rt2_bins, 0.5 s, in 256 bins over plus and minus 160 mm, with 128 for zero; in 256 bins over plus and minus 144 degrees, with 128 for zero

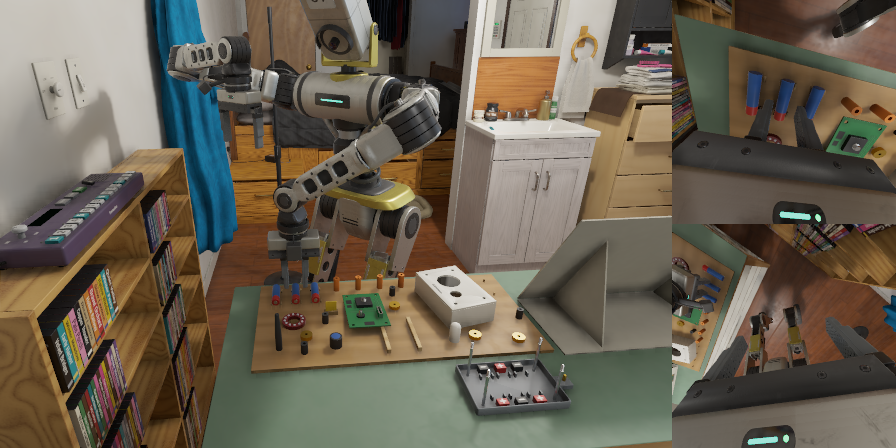R 320 -118 327, 0 0 -100, 0 -100 0, 110. L 406 132 50, 0 0 -100, -70 71 0, 31. Base. Camera 1013 748 569, -71 -58 -40, -63 78 0

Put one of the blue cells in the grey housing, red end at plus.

0 128 128 128 128 128 128 0 128 127 110 128 128 128 183 128 128 128
